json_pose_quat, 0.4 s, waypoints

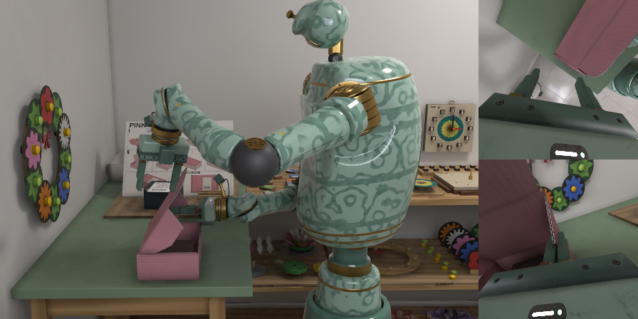R 502 -32 116, 100 -7 -5, -7 -99 -7, 2. L 513 204 255, 23 -16 -96, -92 -37 -16, 70. Base. Camera 315 1429 600, 0 -97 -22, -100 0 -1
{"right": {"position": [0.502, -0.032, 0.116], "rotation": [0.001, -0.722, 0.052, -0.690], "gripper": 0.002}, "left": {"position": [0.513, 0.204, 0.255], "rotation": [0.001, 0.816, -0.561, 0.140], "gripper": 0.070}, "base": [0.000, 0.000, 0.000]}

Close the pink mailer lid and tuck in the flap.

{"right": {"position": [0.502, -0.033, 0.116], "rotation": [0.001, -0.719, 0.053, -0.693], "gripper": 0.000}, "left": {"position": [0.520, 0.113, 0.253], "rotation": [0.001, 0.749, -0.661, 0.035]}}
